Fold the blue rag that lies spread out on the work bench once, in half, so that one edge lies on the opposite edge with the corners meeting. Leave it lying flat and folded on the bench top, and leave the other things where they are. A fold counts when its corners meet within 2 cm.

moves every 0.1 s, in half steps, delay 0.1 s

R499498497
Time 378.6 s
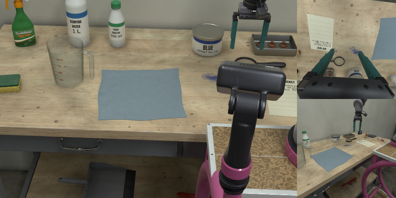C538 R579684554500600500400500504080e601552488

R490500493
R476502485500500500492
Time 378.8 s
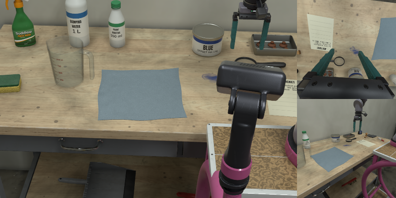C538 R579684554500600500400500504080e601552488

R457504473
R436508462500498500480
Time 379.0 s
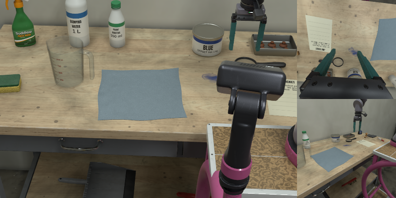C538 R575684551500600500400500504072e599551488

R421514452500496500500
R412520448500496500482
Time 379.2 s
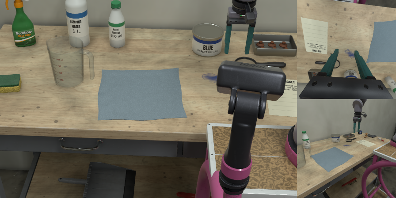C538 R564687545500600500400500502038e597552487

R410526447501496503500
R411530445501494503496
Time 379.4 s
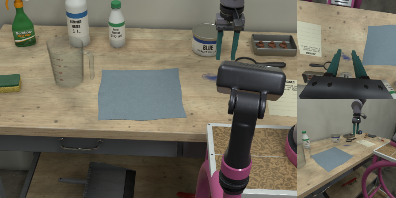C538 R554690540499600500400499500030e593552487

R413536446499494502500
R415544450499494502500
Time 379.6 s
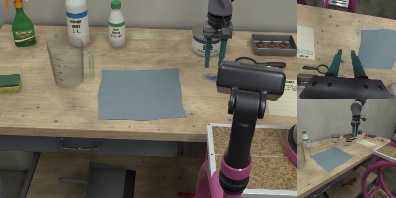C538 R547693535499600500400499499030e588554488

R420554454501494503500
R427564457
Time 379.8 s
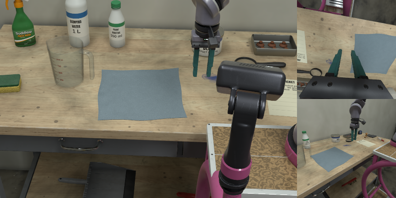C538 R539699530499600500400499496030e581557491

R440572463
R454576472499498502500
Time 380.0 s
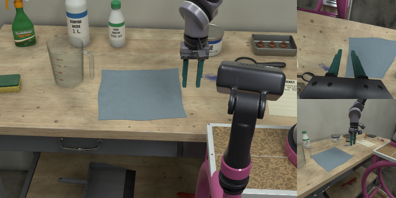C538 R532707526499600500400499496030e573561494

R471566482
R485550489
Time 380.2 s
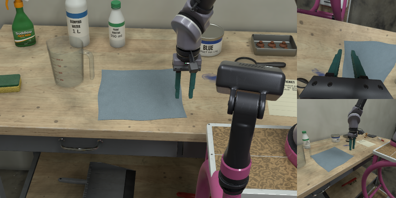C538 R528716524498600500400498495030e567565497

R494528493
R499510497
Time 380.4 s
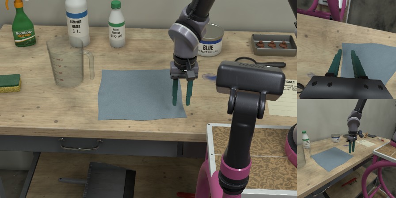C538 R527718524498600500400498495030e564567499

hold
hold
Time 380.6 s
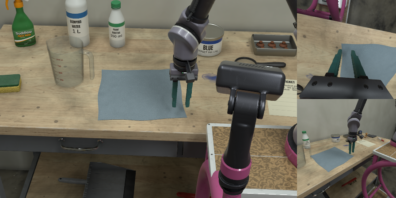C538 R527718524498600500400498495030e564568499

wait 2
R501496498
hold
R501496498
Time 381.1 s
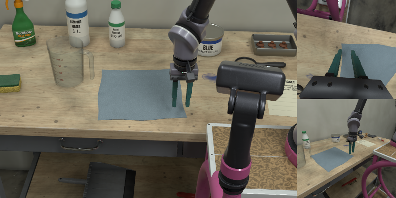C538 R527718524498600500400498495030e564567499

hold
hold
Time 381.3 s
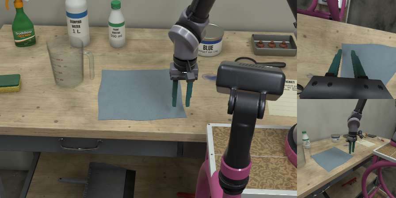C538 R527718524498600500400498495030e564567499

hold
R504510495
R512526492501500498500
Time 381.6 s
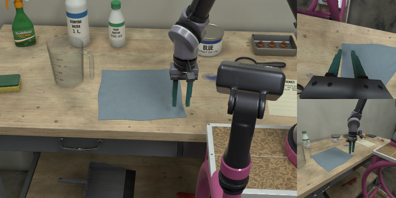C538 R528719524498600500400498495030e564568499

R514532493
R509528495
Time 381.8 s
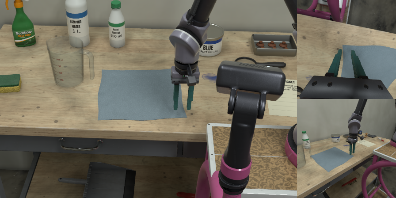C538 R529723523499600500400499495030e562570500

R504522497
R501514498
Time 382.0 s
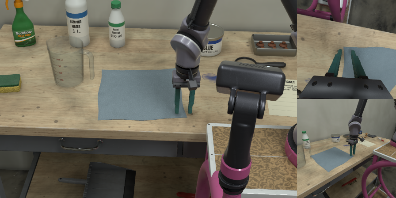C538 R530725523499600500400499495030e560571501

R501506498
hold
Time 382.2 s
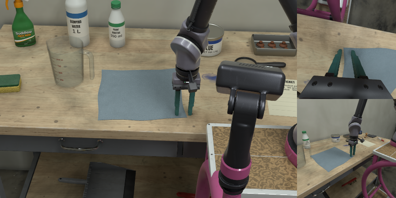C538 R530726523499600500400499495030e559572502

hold
R500500500
hold
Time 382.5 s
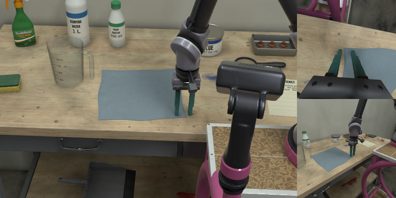C538 R530727523499600500400499495030e559572502

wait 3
R501500498
R501502498
R501502498
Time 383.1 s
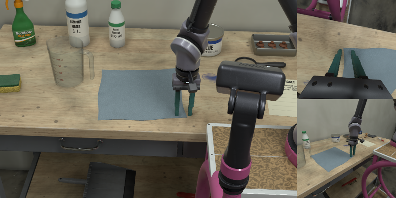C538 R530727523498600500400498495030e559572502

hold
hold
R501502498500500500497
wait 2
R501502498500500500496
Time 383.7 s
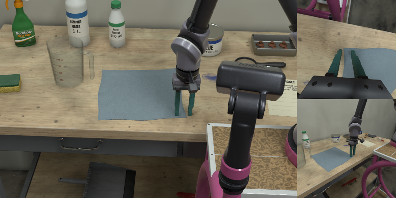C538 R530727523498600500400498495030e559572502

hold
R501502498501502498497
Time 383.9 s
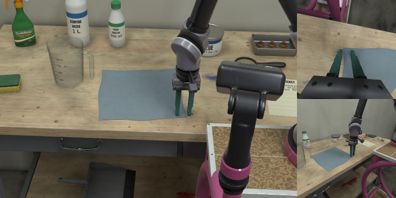C538 R530727523498600500400498495026e560572503

hold
R501502498500500500497
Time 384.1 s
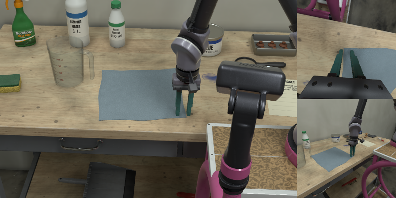C538 R529727523498600500400498496023e559572502

hold
R503504499501500498497
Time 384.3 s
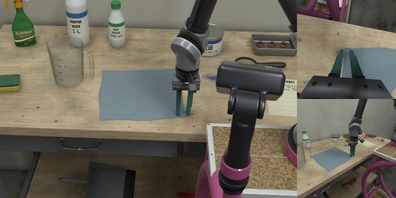C538 R529727523498600500400498496021e559572502

hold
R501502498500500500497
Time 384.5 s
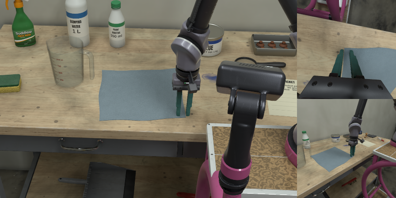C538 R529727523498600501400498495019e559572502

hold
R501502498500500500497
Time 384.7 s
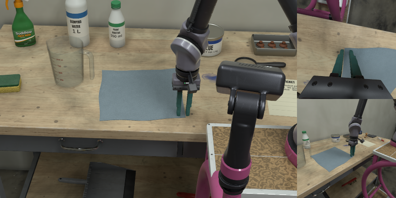C538 R530727523498600500400498495017e559572502

R501502498500500496500
R501502498500500487500
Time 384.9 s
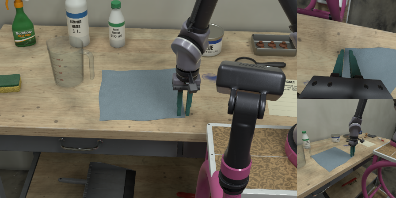C538 R530727523499600500400499495015e559572502

R501500498500500476497
R501500498502500472500
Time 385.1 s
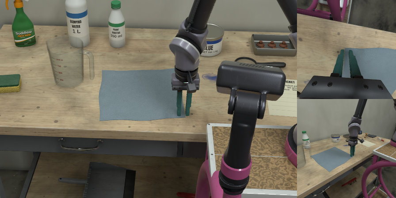C538 R530726523507600500400507495013e555573498

R501502498502500472500
R501504498502500472497
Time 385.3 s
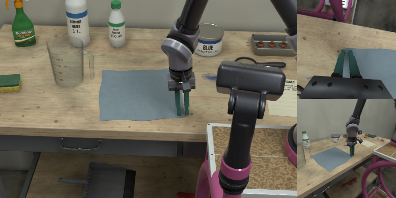C538 R530726523514599501401514495013e550575495

R501504498501500474500
R502504496500500476497
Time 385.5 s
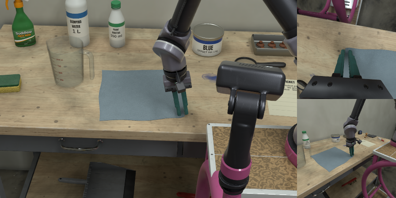C538 R529726523523597501403523495011e545577492

R502504496500500480500
R501506498501500487497
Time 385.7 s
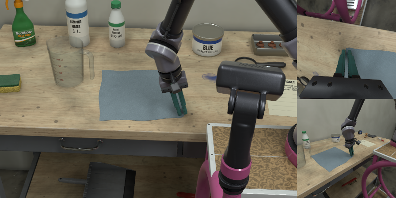C538 R529726523532595501405532495007e542579490

hold
hold
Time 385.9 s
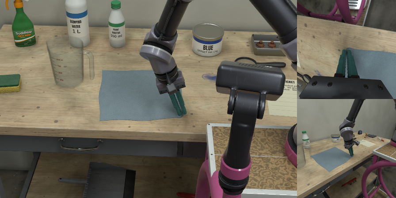C538 R529726523534594502406534495001e541580490

hold
R499494497500504496497
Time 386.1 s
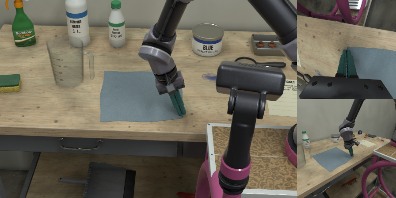C538 R529726523534594502406534495001e541580490

R495488497499510493500
R487482499500518491500
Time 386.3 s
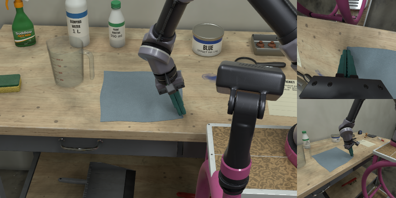C538 R529725523536593501407536497001e540581489

R483476499500522491500
R474476499501524494500
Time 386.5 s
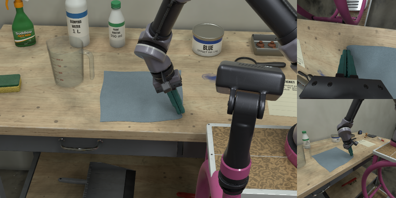C538 R527723523539592498408539504001e539582489

R469478501500526496500
R463482505499528497500
